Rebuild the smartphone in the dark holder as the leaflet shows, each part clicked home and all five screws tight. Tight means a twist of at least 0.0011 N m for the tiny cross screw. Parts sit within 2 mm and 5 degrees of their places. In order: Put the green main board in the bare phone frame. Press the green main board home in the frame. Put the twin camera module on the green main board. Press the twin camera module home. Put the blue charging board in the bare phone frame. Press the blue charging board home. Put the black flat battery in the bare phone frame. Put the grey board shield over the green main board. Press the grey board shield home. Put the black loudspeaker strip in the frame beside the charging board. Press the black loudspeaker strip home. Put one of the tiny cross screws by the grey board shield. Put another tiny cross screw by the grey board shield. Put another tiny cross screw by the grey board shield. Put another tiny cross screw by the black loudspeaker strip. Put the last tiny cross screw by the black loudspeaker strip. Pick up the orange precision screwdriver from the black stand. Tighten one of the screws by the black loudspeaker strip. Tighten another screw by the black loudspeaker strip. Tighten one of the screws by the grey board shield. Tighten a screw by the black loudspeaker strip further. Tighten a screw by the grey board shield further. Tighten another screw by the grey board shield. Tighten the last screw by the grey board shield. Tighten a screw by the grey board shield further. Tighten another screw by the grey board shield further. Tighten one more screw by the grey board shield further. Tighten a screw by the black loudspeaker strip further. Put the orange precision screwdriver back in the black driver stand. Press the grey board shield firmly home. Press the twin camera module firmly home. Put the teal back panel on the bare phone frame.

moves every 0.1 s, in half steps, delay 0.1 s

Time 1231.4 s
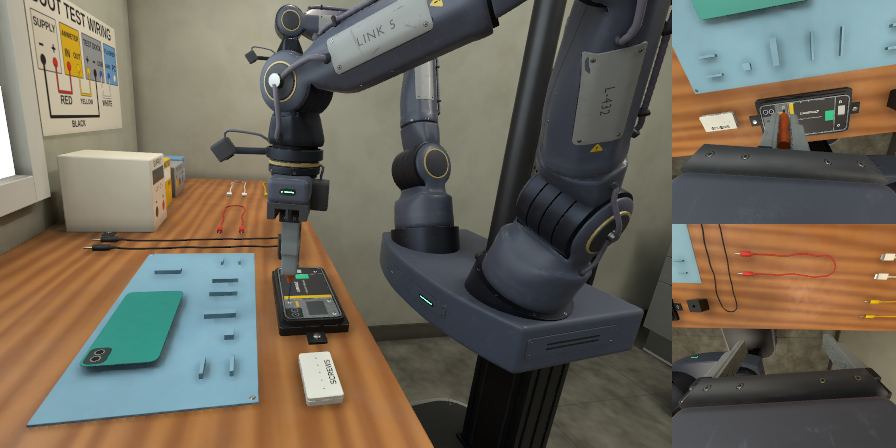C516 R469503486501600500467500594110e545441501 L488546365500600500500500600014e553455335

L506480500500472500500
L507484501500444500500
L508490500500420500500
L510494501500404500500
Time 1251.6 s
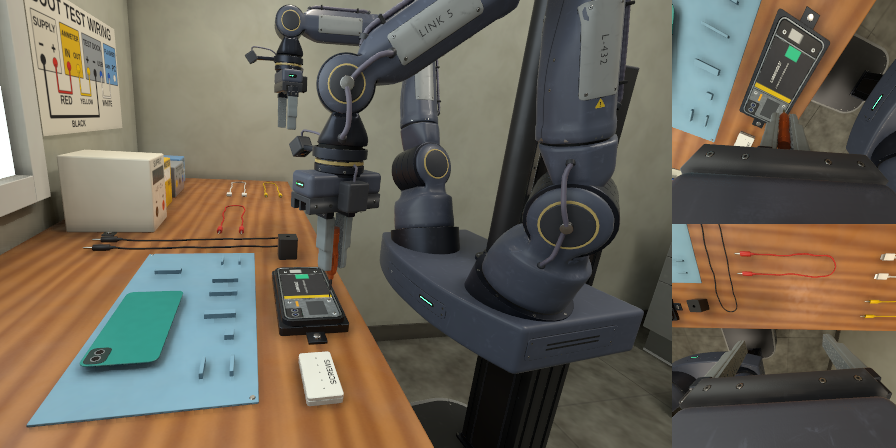C516 R469503486501600500467500594110e545441501 L502545368500600500566500575014e564439373

L503502500500382500500e490502560
L503500500499422501500
hold
hold
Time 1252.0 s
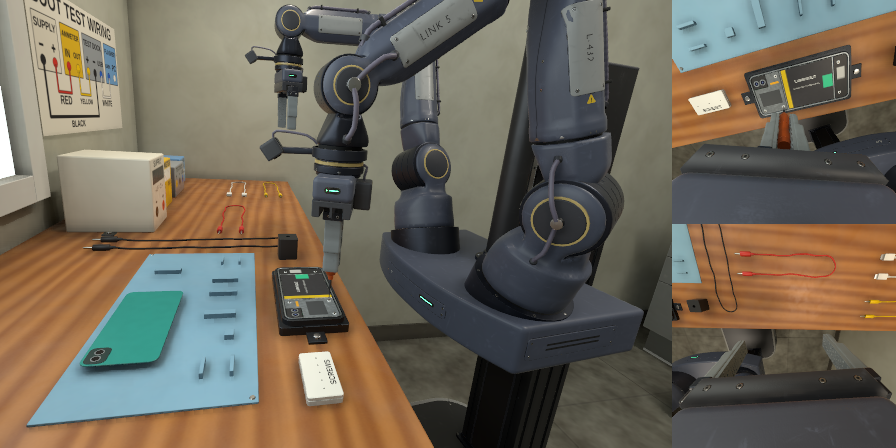C516 R469503486501600500467500594110e545441501 L502545368500600500505500600014e563439381

L501500499500500500500
hold
hold
Le496502510
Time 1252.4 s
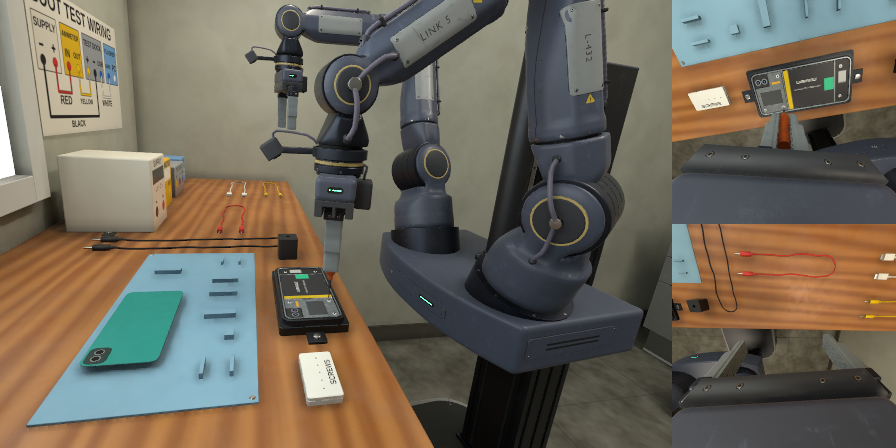C516 R469503486501600500467500594110e545441501 L502545368500600500505500600014e563439381

L501500499500508500500e493502516
L503502500500550500500e496500499
L503502500500594500500
L503500500500620500500
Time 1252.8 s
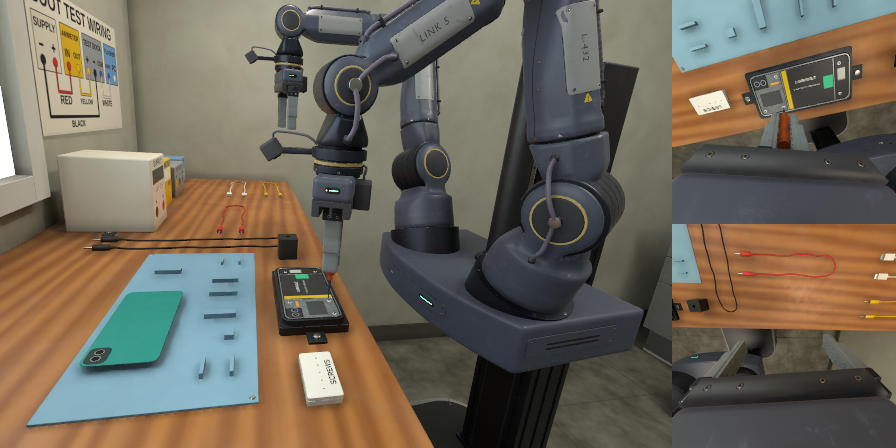C516 R469503486501600500467500594110e545441501 L502546368500600500527500596014e563439381

L503498500500626500500
L503498500500628500500
L503500500500626500500
L503500500500626500500
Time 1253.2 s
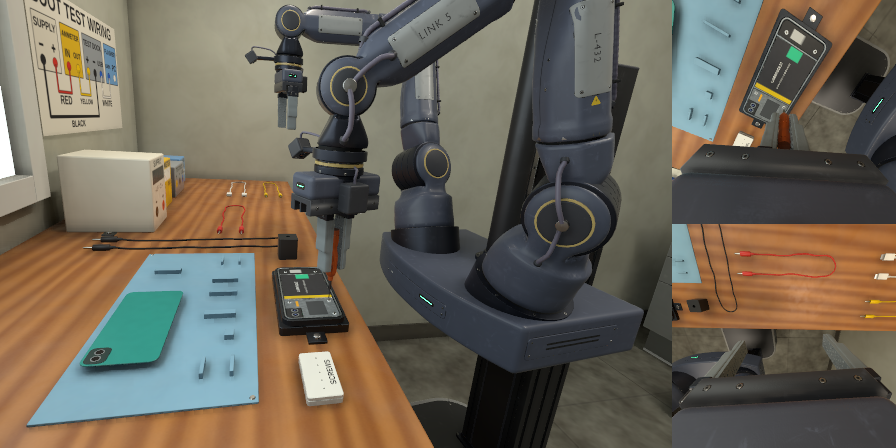C516 R469503486501600500467500594110e545441501 L502546368500600500592500540014e564439371

L503498500500626500500
L503498500501626499500
L503500497500628500500
L501500499500626500500
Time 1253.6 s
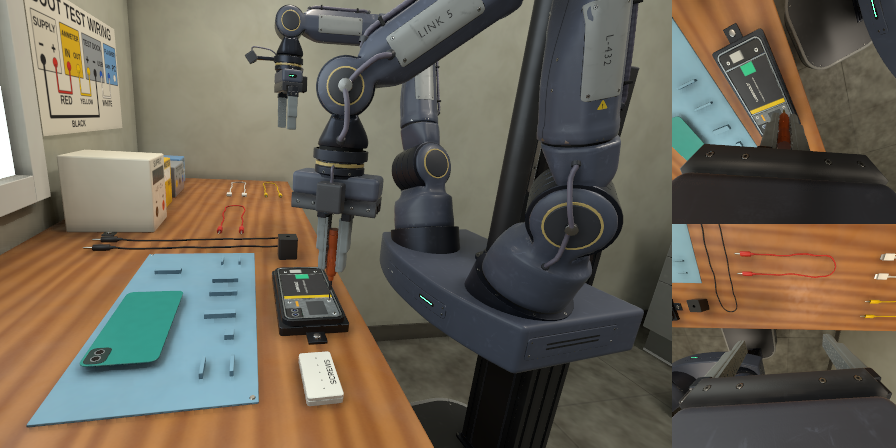C516 R469503486501600500467500594110e545441501 L502546368500600500589500454014e565440364

L503498500500624500500
L503498500500626500500
L501498499500626500500
L501500499500626500500
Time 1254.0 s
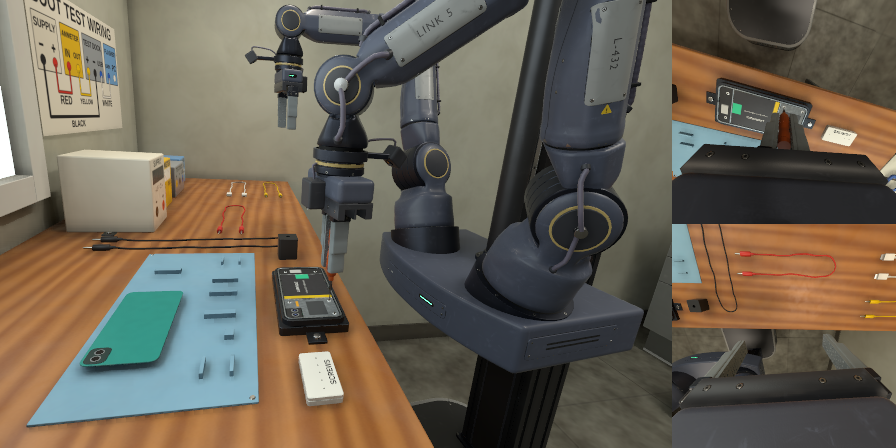C516 R469503486501600500467500594110e545441501 L502546368500600500520500402014e565441358

L501500499500626500500
L501498499500624500500
L501498499500626500500
L501500499500628500500
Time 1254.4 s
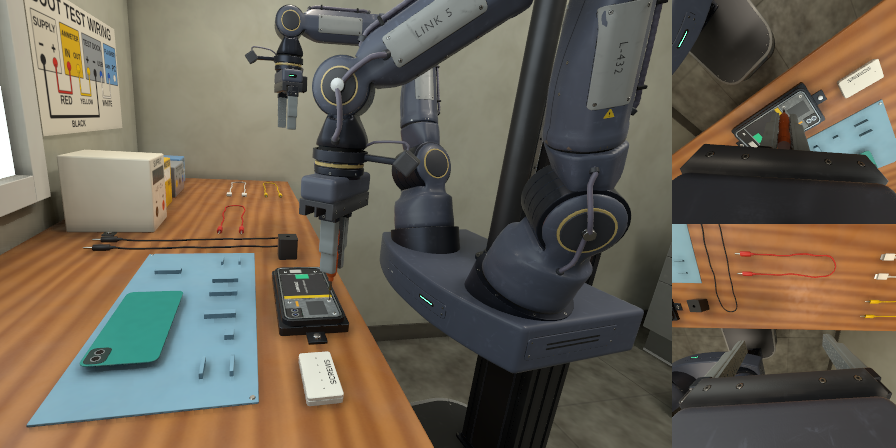C516 R469503486501600500467500594110e545441501 L502545368500600500437500423014e565442354

L501500499500628500500
L503500500500628500500
L501498501500628500500
L501498501501626501500
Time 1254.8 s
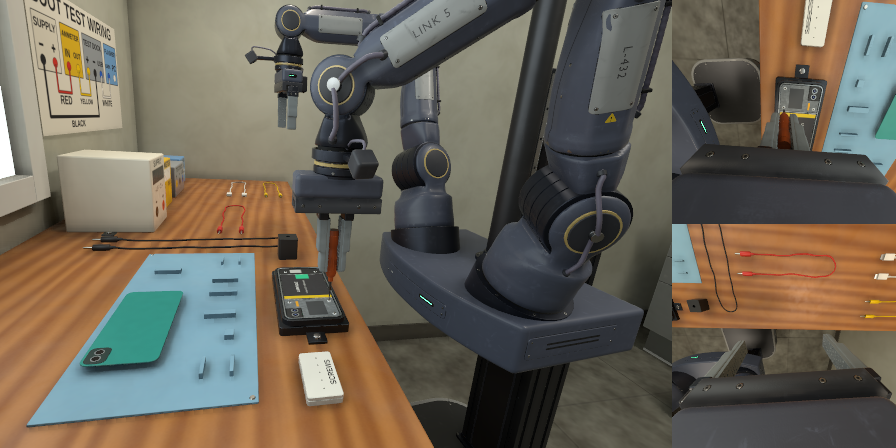C516 R469503486501600500467500594110e545441501 L502546368500600500400500502014e565443350

L500498500501626501500
L501500499501626501500
L503500500499628501500
L501500501499626501500
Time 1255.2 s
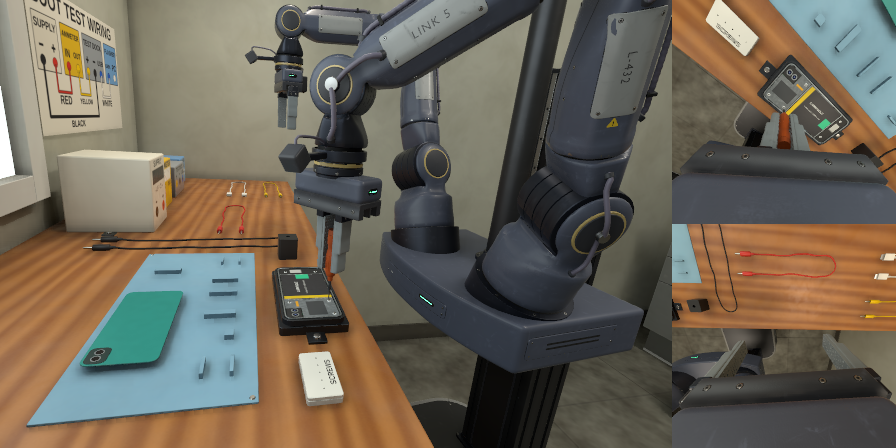C516 R469503486501600500467500594110e545441501 L502546368500600501439500579014e565445346

L501498501500616500500
L501498499500578500500
hold
hold
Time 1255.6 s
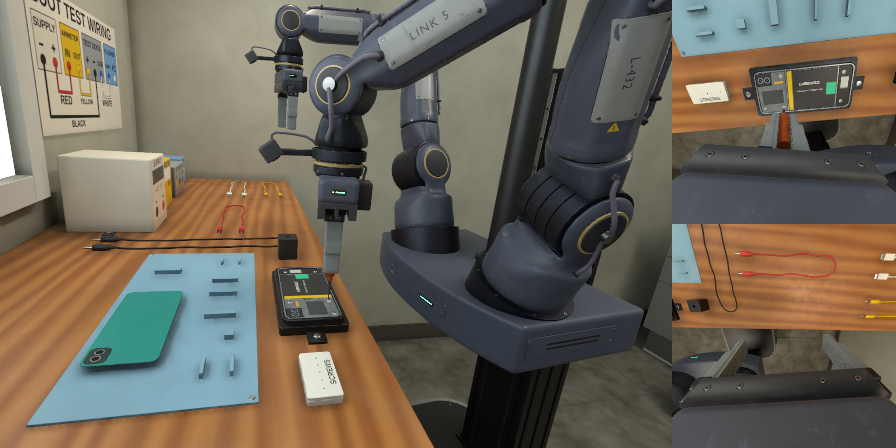C516 R469503486501600500467500594110e545441501 L502546368500600500502500600014e565446343

L501500501500500500500
L501498501
L501496501
L503492500500492500500
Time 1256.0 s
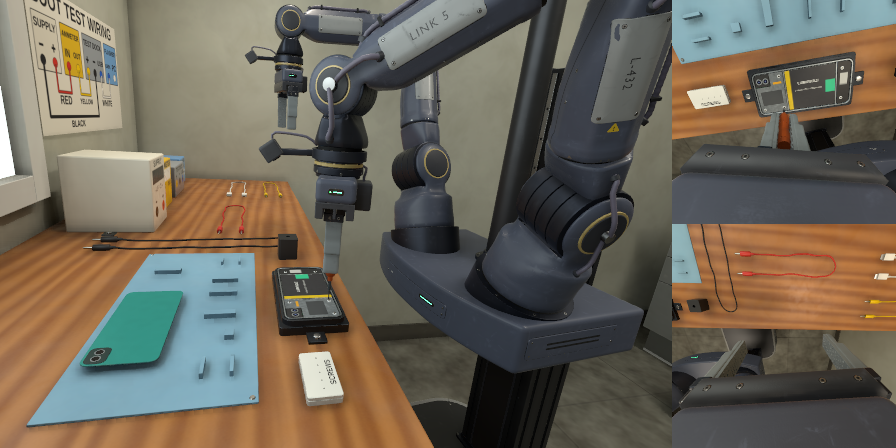C516 R469503486501600500467500594110e545441501 L502545368500600500502500600014e564446343

L503494500500450500500
L503496500500404500500e502492521
L503498500500380500500
L501498499500376500500
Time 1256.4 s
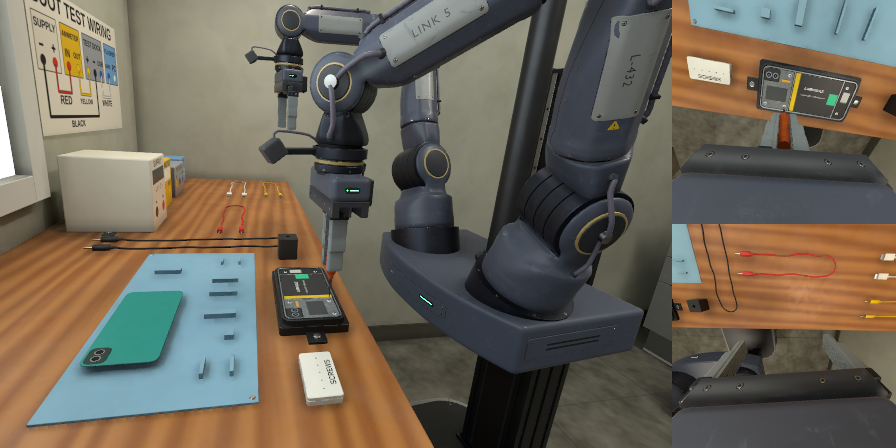C516 R469503486501600500467500594110e545441501 L502545368500600500449500586014e565445347

L501500499500374500500
L501500499500372500500
L503498500500376500500
L503498500500374500500
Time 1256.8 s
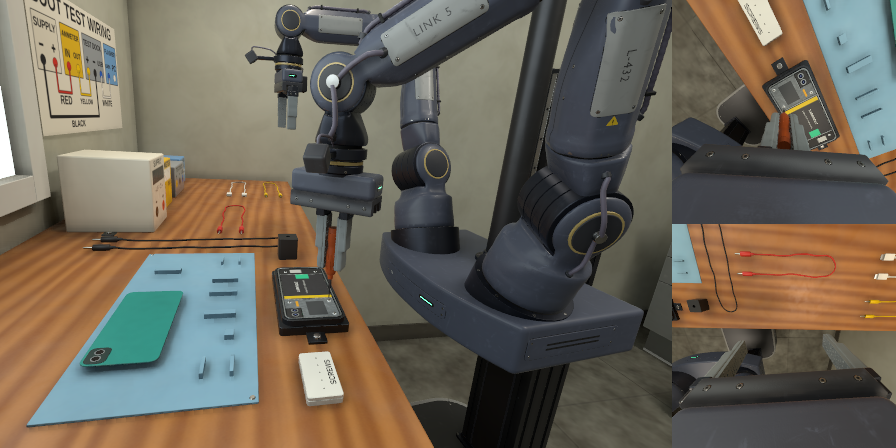C516 R469503486501600500467500594110e545441501 L502545368500600500401500514014e565443350

L503498500500374500500
L503500500500372500500
L503500500500374500500
L503500500500372500500
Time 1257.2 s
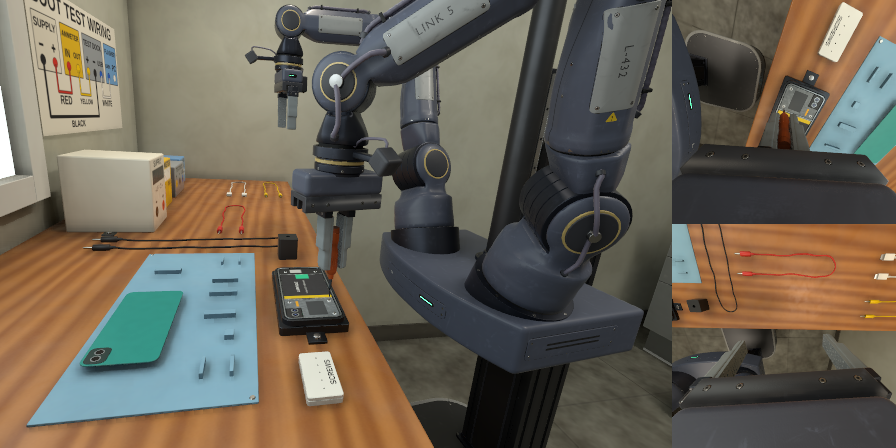C516 R469503486501600500467500594110e545441501 L502545368500600500426500432014e566442353

L503498500500374500500
L503498500500374500500
L501498501500374500500
L501500501500372500500e498494528
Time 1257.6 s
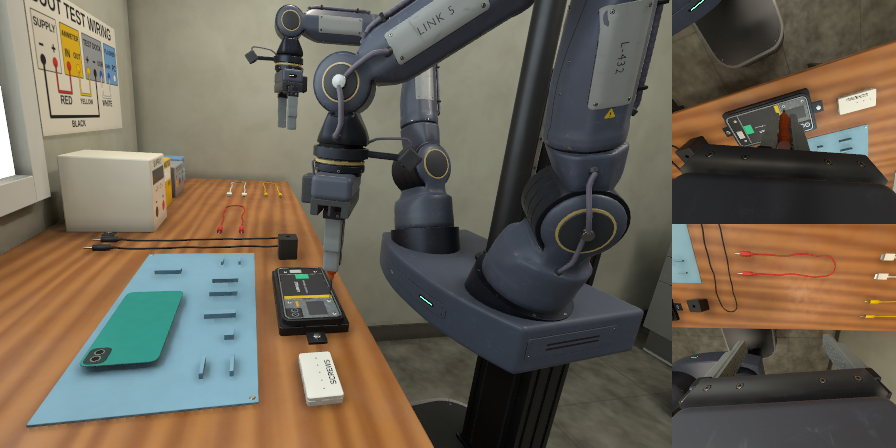C516 R469503486501600500467500594110e545441501 L502545368500600500507500400014e566441357

L501500501500374500500
L501498501500374500500
L503498500500372500500
L503498500501374501500
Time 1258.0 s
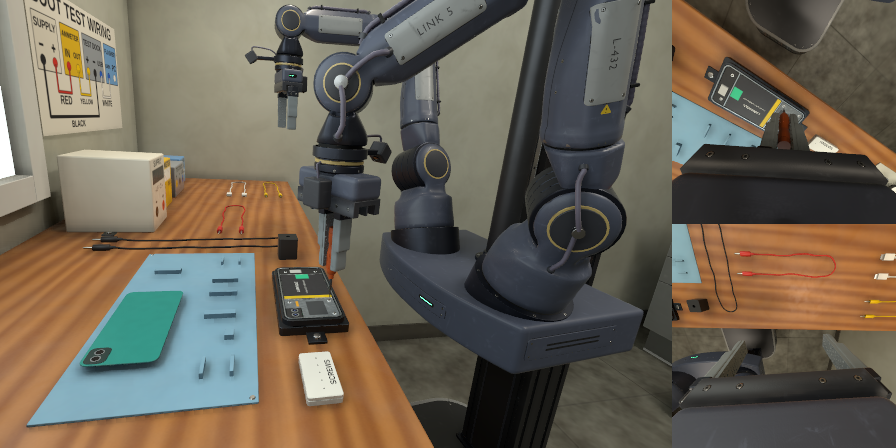C516 R469503486501600500467500594110e545441501 L502545368500600500582500443014e565440363

L503498500501374501500
L500498500500374500500
L500500500500374500500
L500500500500372500500
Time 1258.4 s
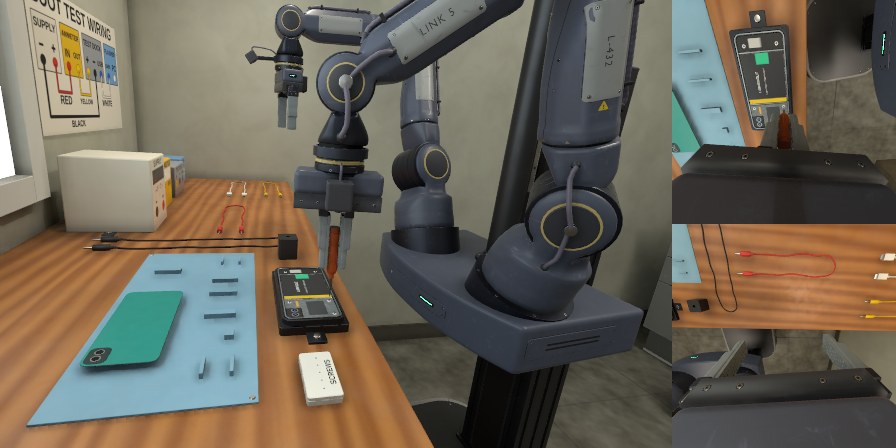C516 R469503486501600500467500594110e545441501 L502545368500600500596500528014e565439368

L503500500500374500500
L501498499500376500500e492498548
L501500499500372500500
L500500500500382500500e487504565
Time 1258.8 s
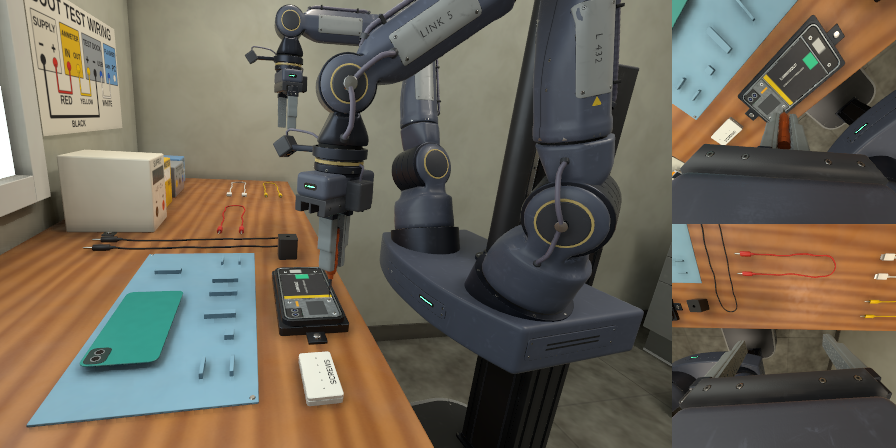C516 R469503486501600500467500594110e545441501 L502545368500600500538500592014e564439377

L503500500500424500500
L503498500499472501500
hold
L501500499500500500500
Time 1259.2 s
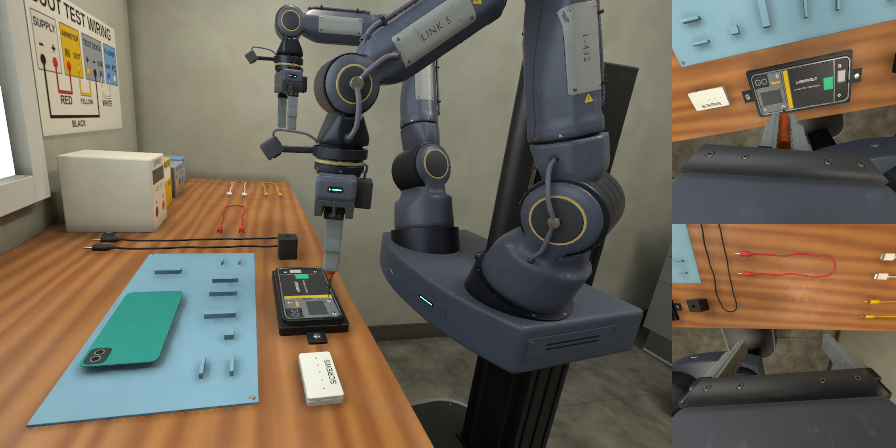C516 R469503486501600500467500594110e545441501 L502545368499600500505500600014e563439383

hold
hold
L503500500e495502511
L503502500500508500500e493502519
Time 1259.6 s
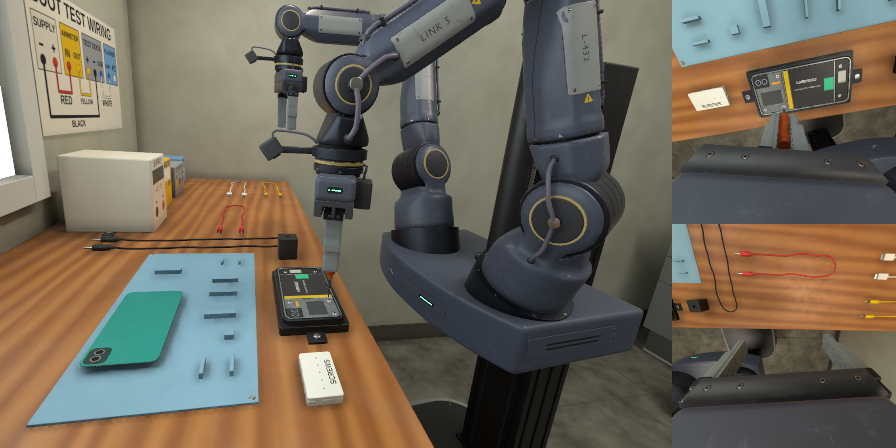C516 R469503486501600500467500594110e545441501 L502545368500600500505500600014e563439384

L503502500500550500500e496500499
L503502500500594500500
L503500500500620500500e509496442
L503500500500624500500
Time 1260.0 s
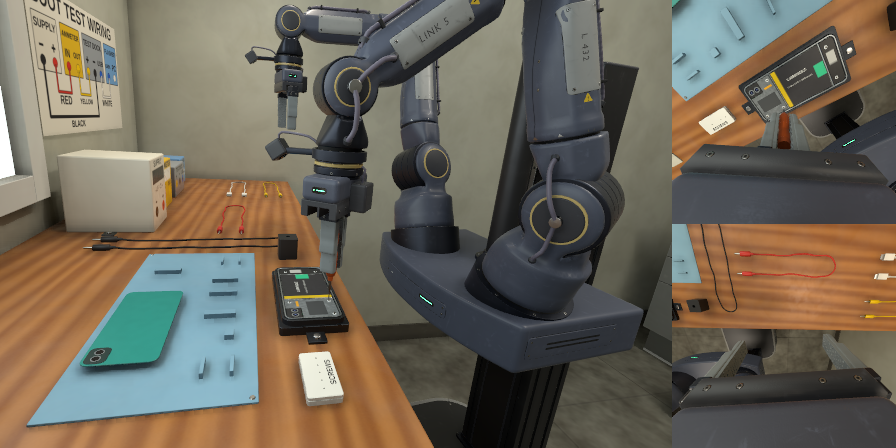C516 R469503486501600500467500594110e545441501 L502546368500600500556500583014e563439380

L503498500500628500500
L503498500500624500500
L503500500500626500500
L504500499500628500500
